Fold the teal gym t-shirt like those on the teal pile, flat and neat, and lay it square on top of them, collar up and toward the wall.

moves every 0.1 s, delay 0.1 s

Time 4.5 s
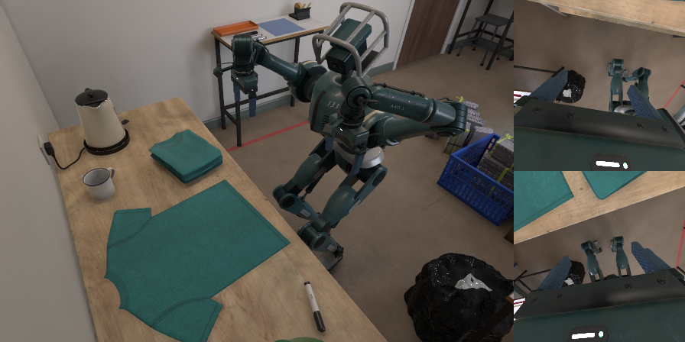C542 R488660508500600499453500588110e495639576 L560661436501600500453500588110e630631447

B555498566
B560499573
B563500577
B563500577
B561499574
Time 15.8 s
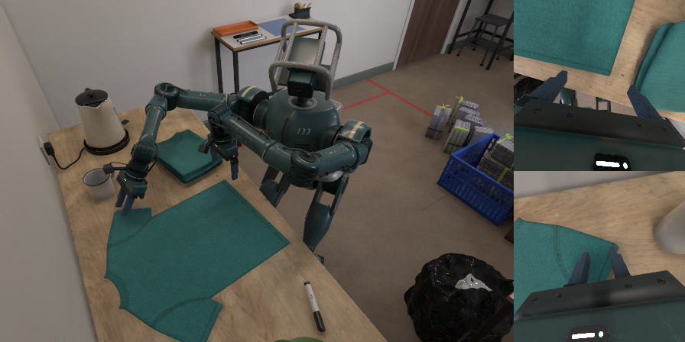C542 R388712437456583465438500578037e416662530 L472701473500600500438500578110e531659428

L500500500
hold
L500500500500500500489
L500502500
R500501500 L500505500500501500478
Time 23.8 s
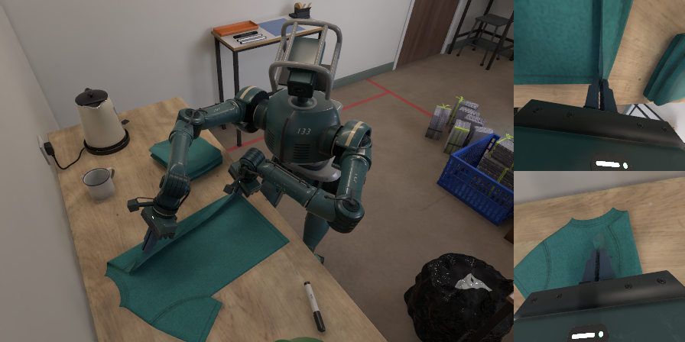C542 R422702390456583465438500578005e445661484 L483714458476592531443461572005e561681405

R507516492 L502504497503500503500e511504497
R505515493 L501504498503500502500
R505514495 L501504498502500501500
R504513496 L501504499502500501500
R502511497 L501503499502500502500
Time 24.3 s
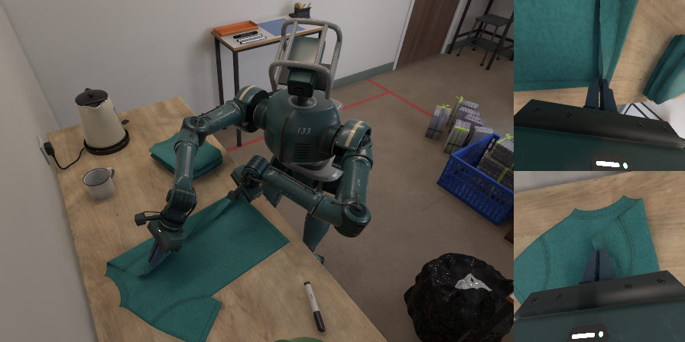C542 R425710386456583465438500578005e448665480 L484716456472589536445455570005e566684404

R502511497 L501502499
R501507498 L501502499501500501500
hold
L500500501
hold
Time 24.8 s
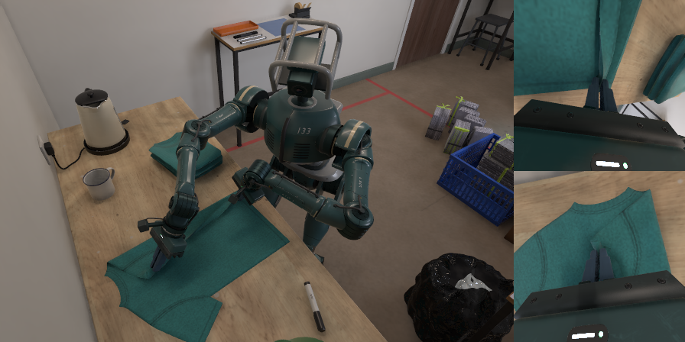C542 R426715385456583465438500578005e449667479 L485717456470588538446452569005e568686404

hold
hold
R501500499500500500532 L501500499497500497531
R502500498 L502500497493500494500
R503501497 L502500497490500492500
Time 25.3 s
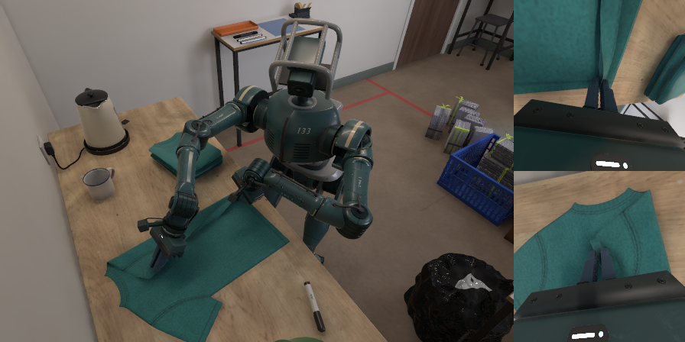C542 R426714384456583465438500578013e449667479 L485717456473589535444455570010e567685404

R503501496 L503501496488500491500
R504501496 L503501496487500490500
R504500496 L503501496487500490500
R503500496 L503501496488500490500
R503501496 L503501496488500491500
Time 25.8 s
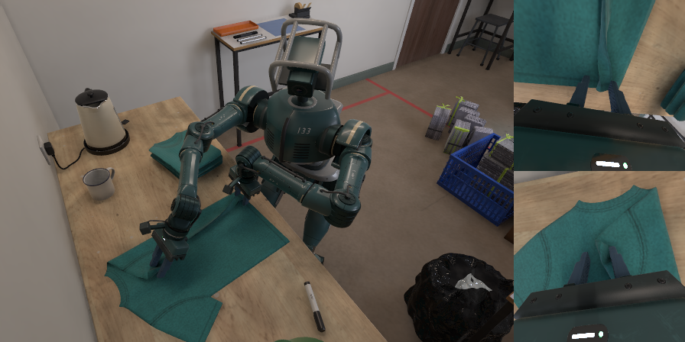C542 R428715382456583465438500578037e452668477 L487718454488598515439481577036e558676407

R503501496 L503501497489500492500
R502500497 L502500498491500493500
R501499498 L502500498495500495500
hold
L500500500500500500500
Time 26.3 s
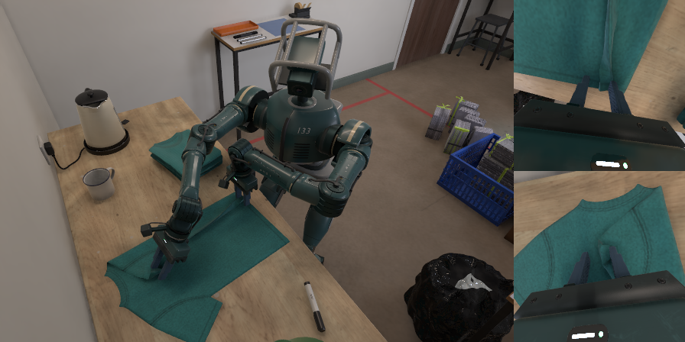C542 R429715381456583465438500578037e455669475 L488718452500600500438500578036e550670411

R500500500
hold
hold
hold
L500501501
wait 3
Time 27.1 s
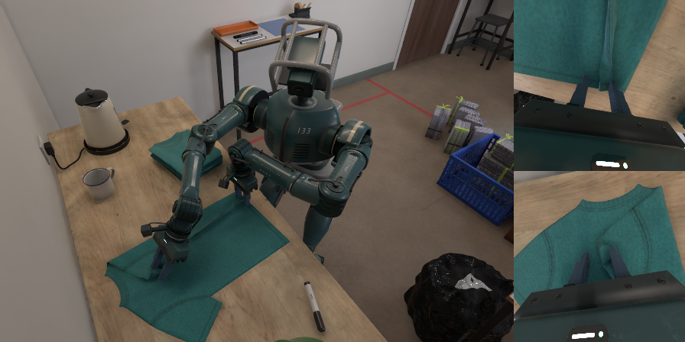C542 R429715381456583465438500578037e455669475 L488718453500600500438500578036e550670411

R503501499500500501500 L502501498
R506502497499500501500 L503503495
R509503496499500501500 L505504493
R509503496499500501500 L505503492
R510502495499500502500 L505501492
R510501494 L506500491
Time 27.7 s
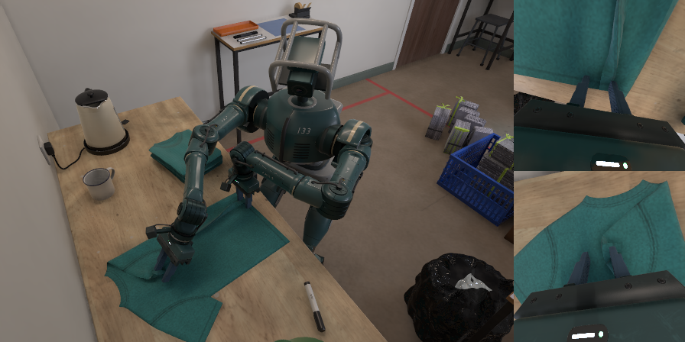C542 R432716380455582464438500578037e456670474 L489719450500600500438500578036e552671409

R511500494499500501500 L506500491
R511500494499500501500 L506500491
R511500493498500502500 L506500490
R511500493 L507500490
R510500493499500501500 L507500491
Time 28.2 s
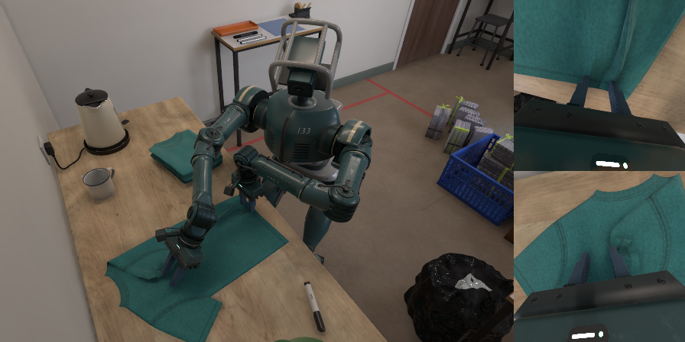C542 R438716376452579462438500578037e461671472 L492720446500600500438500578036e557672407

R510500494 L506500491
R510500494500500501500 L505500491
R509500494 L505500492
R509500495499500501500 L505499493
R507499496 L505499494e506497499
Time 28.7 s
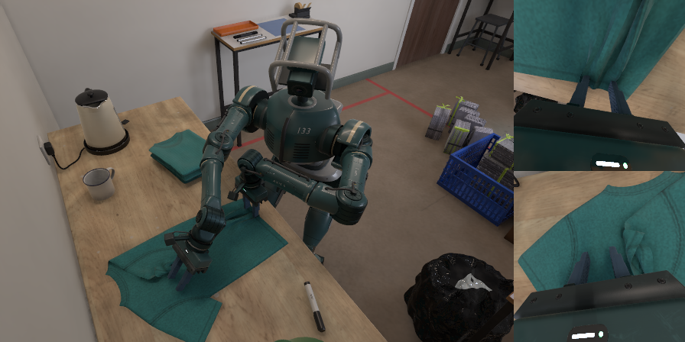C542 R443716373451578462438500579037e469673469 L495719441500600500438500579036e562673406

R504499497 L503499496e506495499
Le501499500
hold
hold
hold
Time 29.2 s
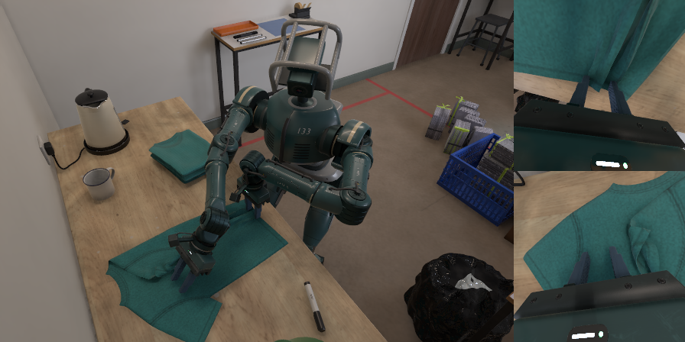C542 R445716372451578461438500579037e472674468 L497719439500600500438500578036e564672405

R500497501 L499501502
R499494502501500499500 L498501504
R498490503 L496501505
R498489503501500498500 L496501506
R496487504502500498500 L495501508
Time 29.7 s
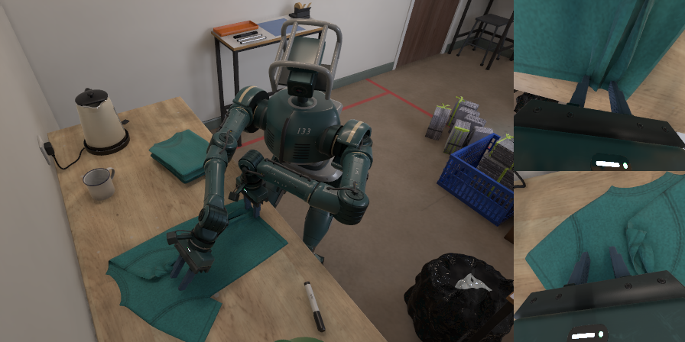C542 R444713373452579462438500578037e471673469 L496719441500600500438500579036e562672406

R495488506502500498500 L494501509
R496488507502500498500 L494500510
R494489509502500497500 L494500510
R494489510502500497500 L493500510
R493490511502500498500 L493500510
